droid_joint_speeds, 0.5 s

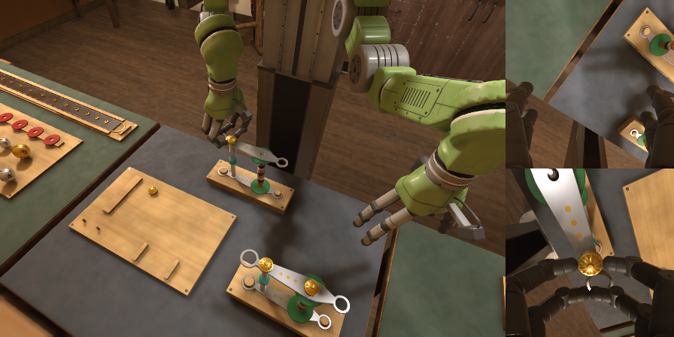R joints -34 -42 75 85 109 161 163, 327 -32 1030, 0 0 -100, 93 -35 0, 24, tips 18 -19 131, 18 21 132, -18 7 130, -18 -8 130. L joints 30 -21 86 53 107 163 -157, 422 395 1081, 0 0 -100, 59 -81 0, 126, tips 18 74 147, 18 -74 147, -18 -74 147, -18 74 147. Torso joints 834. Base. Camera 768 258 1540, -57 -28 -77, -45 89 1

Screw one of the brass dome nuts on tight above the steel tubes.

[0.00, 0.00, 0.00, 0.00, 0.00, 0.00, 0.00, 0.71, 0.002, -0.009, 0.000, 0.000, 0.014, -0.001, 0.000, 0.031, 0.000, 0.000, -0.029, 0.000, 0.00, 0.00, 0.00, 0.00, 0.00, 0.00, 0.00, 0.00, 0.000, 0.000, 0.000, 0.000, 0.000, 0.000, 0.000, 0.000, 0.000, 0.000, 0.000, 0.000, 0.000, 0.000, 0.000, 0.000]
